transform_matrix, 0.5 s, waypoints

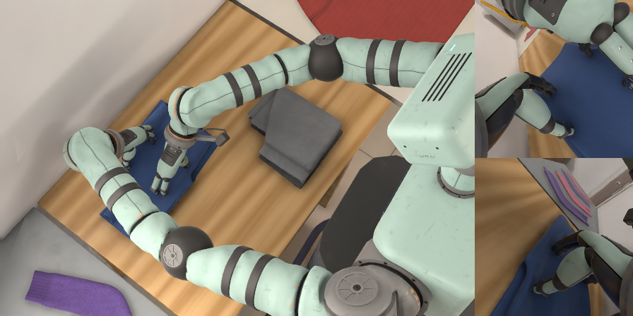R 528 138 25, 0 -1 -100, 7 100 -1, 64, tips 13 1 105, 18 77 105, 3 78 105. L 627 129 25, 0 0 -100, 7 100 0, 63, tips 12 -1 104, 18 -77 105, 3 -77 105. Base. Camera 187 426 1177, 20 -32 -92, -84 -54 1
right matrix: -0.997 0.074 0.001 0.528 0.074 0.997 -0.006 0.138 -0.002 -0.006 -1.000 0.025; gripper: 0.064; thumb: 0.013 0.001 0.105; index: 0.018 0.077 0.105; middle: 0.003 0.078 0.105
left matrix: -0.997 0.072 0.001 0.627 0.072 0.997 0.001 0.129 0.000 0.001 -1.000 0.025; gripper: 0.063; thumb: 0.012 -0.001 0.104; index: 0.018 -0.077 0.105; middle: 0.003 -0.077 0.105
base: 0.000 0.000 0.000

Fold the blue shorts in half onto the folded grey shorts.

right matrix: -0.997 0.074 0.001 0.528 0.074 0.997 -0.006 0.138 -0.002 -0.006 -1.000 0.016; gripper: 0.065; middle: 0.003 0.077 0.105
left matrix: -0.997 0.072 0.000 0.627 0.072 0.997 0.001 0.130 0.000 0.001 -1.000 0.019; thumb: 0.012 -0.002 0.104
